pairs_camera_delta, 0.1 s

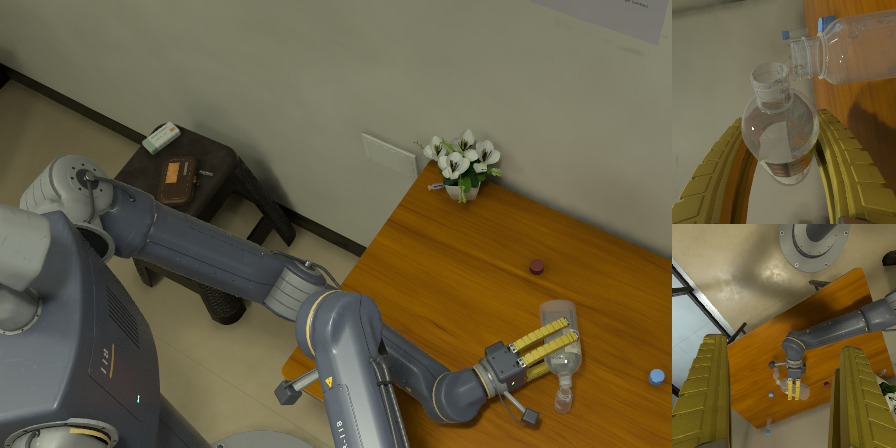R 41 247 1194, 16 52 84, -31 -78 54, 110. L 417 206 1498, 90 -43 8, 16 49 85, 60. Camera 2272, -16 -52 -84

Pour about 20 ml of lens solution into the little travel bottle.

L: position x=+0 y=+0 z=+0 grip=-7
